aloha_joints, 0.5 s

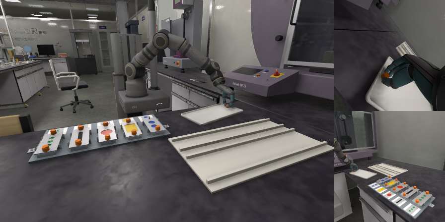R joints -35 42 25 87 107 -43 -88, 451 405 819, 6 1 -100, 98 17 6, 11, tips 12 27 104, 18 52 105, 3 51 105. Torso joints 459. Base. Camera 1146 -219 1112, -87 34 -35, 37 93 -1
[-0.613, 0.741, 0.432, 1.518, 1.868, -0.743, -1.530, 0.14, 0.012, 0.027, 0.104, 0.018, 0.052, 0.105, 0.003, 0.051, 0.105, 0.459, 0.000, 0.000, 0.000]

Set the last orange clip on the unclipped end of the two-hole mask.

[-0.478, 0.519, 0.478, 1.683, 1.985, -0.770, -1.586, 0.00, 0.014, 0.039, 0.101, 0.017, 0.042, 0.102, 0.003, 0.048, 0.104, 0.459, 0.000, 0.000, 0.000]
